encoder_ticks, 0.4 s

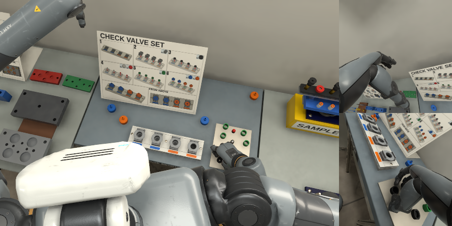R joints -51 73 -23 118 -43 -15 94, 245 -326 11, 0 0 -100, 98 22 0, 13, tips 18 26 108, 26 66 109, 6 44 74, -13 40 66. L joints 84 46 -50 101 62 -97 65, 624 47 506, 0 0 -100, -100 0 0, 96, tips 17 13 122, 29 -106 123, 6 -107 125, -18 -107 121. Torso joints 797. Camera 24 -73 1032, 41 -9 -91, -21 -98 0
1470,2880,1784,3394,1554,1880,3116,13,18,26,108,26,66,109,6,44,74,-13,40,66,3002,2569,1474,3192,2750,946,2782,96,17,13,122,29,-106,123,6,-107,125,-18,-107,121,797

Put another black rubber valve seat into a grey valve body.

1470,2881,1785,3394,1555,1881,3116,7,18,29,108,26,60,109,6,44,74,-13,40,66,3002,2569,1474,3192,2750,946,2783,96,17,13,122,29,-106,123,6,-107,125,-18,-107,121,797
